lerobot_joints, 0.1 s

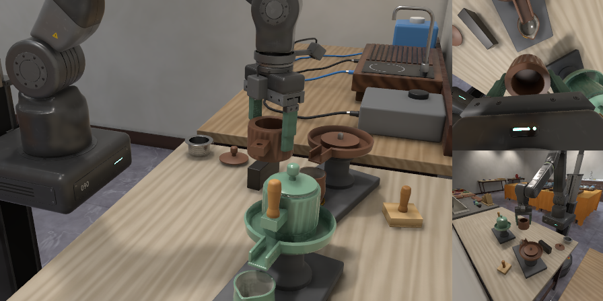R joints -7 35 89 0 56 -46, 540 -11 978, 0 -1 -100, 80 -60 0, 81. Torso joints 482. Base. Camera 740 -809 1310, -31 86 -40, 94 34 1
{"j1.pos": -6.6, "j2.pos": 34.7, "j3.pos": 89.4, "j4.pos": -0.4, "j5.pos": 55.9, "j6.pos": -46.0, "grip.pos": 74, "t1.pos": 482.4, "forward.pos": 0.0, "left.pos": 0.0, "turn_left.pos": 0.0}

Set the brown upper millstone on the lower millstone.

{"j1.pos": -11.5, "j2.pos": 37.0, "j3.pos": 83.3, "j4.pos": 0.2, "j5.pos": 59.9, "j6.pos": -37.0, "grip.pos": 65, "t1.pos": 482.5, "forward.pos": -0.1, "left.pos": -0.1, "turn_left.pos": 0.0}
